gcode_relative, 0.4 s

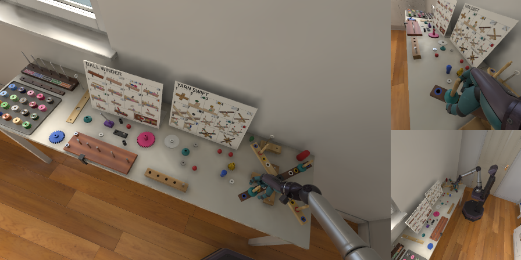R 473 169 125, -28 28 -92, 71 71 0, 36, tips 15 12 124, 14 82 126, 6 43 74, -10 40 66, -21 39 59. Base. Camera 120 439 1058, 50 9 -86, 33 -94 10

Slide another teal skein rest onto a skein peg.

G91 G1 X4.0 Y11.3 Z82.6 A0.1 B0.1 C-0.5 S35.9
